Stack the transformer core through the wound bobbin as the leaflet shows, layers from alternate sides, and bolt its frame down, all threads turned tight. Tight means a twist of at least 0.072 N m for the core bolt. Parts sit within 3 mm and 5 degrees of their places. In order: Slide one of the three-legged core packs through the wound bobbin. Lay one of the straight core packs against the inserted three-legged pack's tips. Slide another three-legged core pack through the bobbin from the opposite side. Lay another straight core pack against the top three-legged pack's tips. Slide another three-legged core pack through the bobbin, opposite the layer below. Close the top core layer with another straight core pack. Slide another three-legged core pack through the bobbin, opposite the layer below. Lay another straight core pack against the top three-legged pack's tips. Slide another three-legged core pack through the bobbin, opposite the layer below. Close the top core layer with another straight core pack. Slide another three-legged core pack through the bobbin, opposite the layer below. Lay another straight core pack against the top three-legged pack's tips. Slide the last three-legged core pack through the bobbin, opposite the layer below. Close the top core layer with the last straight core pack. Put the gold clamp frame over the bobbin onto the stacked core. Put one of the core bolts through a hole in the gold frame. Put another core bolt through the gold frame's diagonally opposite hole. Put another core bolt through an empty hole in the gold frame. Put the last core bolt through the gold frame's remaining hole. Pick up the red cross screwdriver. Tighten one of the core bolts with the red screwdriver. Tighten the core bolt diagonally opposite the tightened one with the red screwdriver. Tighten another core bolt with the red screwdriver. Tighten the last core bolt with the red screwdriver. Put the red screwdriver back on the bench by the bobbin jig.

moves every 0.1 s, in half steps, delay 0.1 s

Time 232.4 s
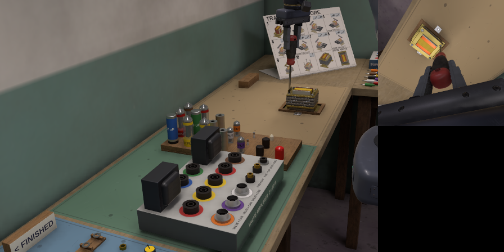C522 R580577600498600502414500450031e604494520

R502488499502384499500
R500496500502380499500
R502498499500378500500
R500498500500382500500
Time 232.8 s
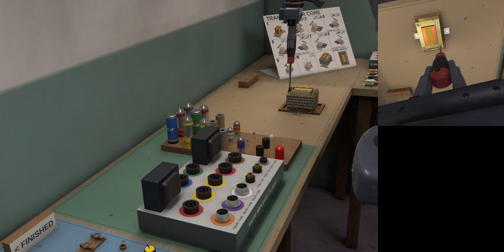C522 R580576600498600500488500401031e604495521

R500498500502380499500
R500498500502380499500
R500498500500380500500
R499498498500380500500
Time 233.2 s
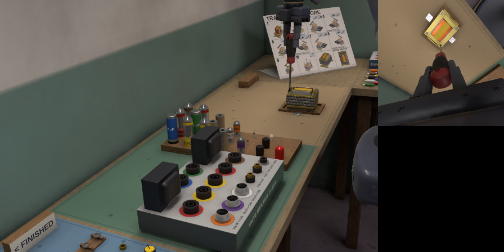C522 R580576600498600498561500421031e604495522

R499500498500380500500
R499500498502380499500
R499498498502380499500
R499496498502382499500
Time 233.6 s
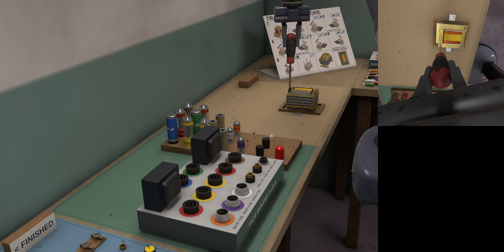C522 R580576600500600497599500510031e603496523

R499498498500382500500
R499498498500380500500
R499498498502380499500
R501498496502380499500
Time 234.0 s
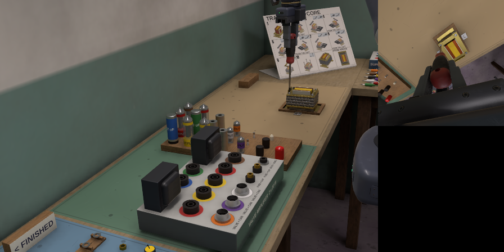C522 R579576600502600498554500584031e602496522

R501500496502380499500
R501500498502382499500
R501504498502380499500
R501510498502396499500
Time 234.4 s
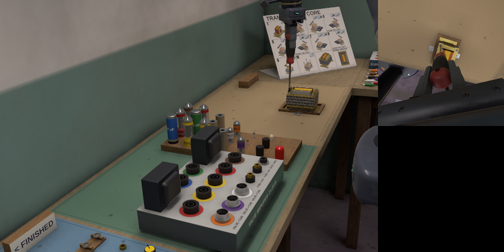C522 R579576600503600501479500598031e602495521

R502506499500480500500
R500502500500570500500
R500502500500612500500
R500502500500620500500
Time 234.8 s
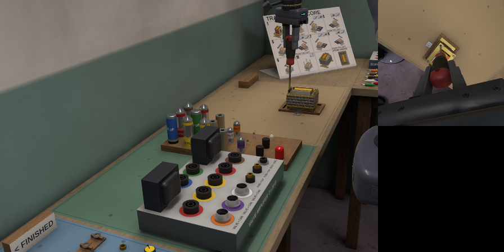C522 R579577600502600501462500593031e602495521

R502502499498620501500
R502502499498622501500
R502502499500622500500
R502502499500620500500
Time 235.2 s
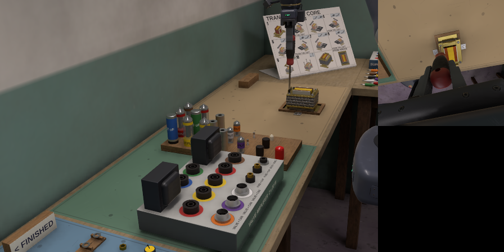C522 R579577600503600499549500587031e602496523

R502502499498620501500
R502502499498622501500
R502502499500622500500
R501502498500622500500
